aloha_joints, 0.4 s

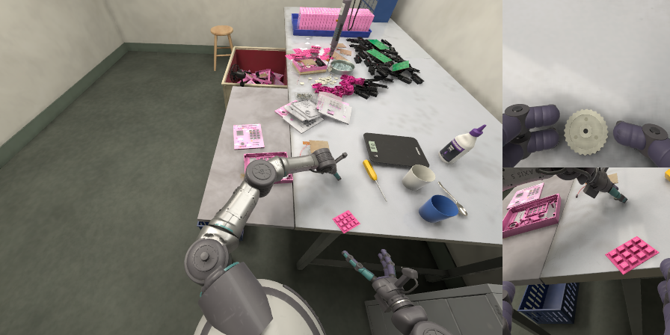R joints 138 49 47 141 18 18 20, 305 -26 126, 50 77 -39, 78 -60 -19, 83, tips 0 -50 96, 8 49 97, -8 49 97. L joints 91 29 81 53 82 45 -81, 563 195 4, 64 -10 -77, -31 -94 -13, 28, tips 0 20 84, 8 -19 85, -8 -19 85. Torso joints 129. Camera 28 57 610, 39 47 -79, 77 -64 0
[1.580, 0.504, 1.413, 0.928, 1.432, 0.784, -1.407, 0.34, 0.000, 0.020, 0.084, 0.008, -0.019, 0.085, -0.008, -0.019, 0.085, 2.415, 0.851, 0.821, 2.465, 0.316, 0.320, 0.341, 1.00, 0.000, -0.050, 0.096, 0.008, 0.049, 0.097, -0.008, 0.049, 0.097, 0.129]

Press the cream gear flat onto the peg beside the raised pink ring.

[1.578, 0.504, 1.412, 0.928, 1.431, 0.783, -1.407, 0.21, 0.000, 0.014, 0.084, 0.008, -0.014, 0.085, -0.008, -0.015, 0.085, 2.414, 0.850, 0.821, 2.465, 0.316, 0.320, 0.341, 1.00, 0.000, -0.050, 0.096, 0.008, 0.049, 0.097, -0.008, 0.049, 0.097, 0.129]
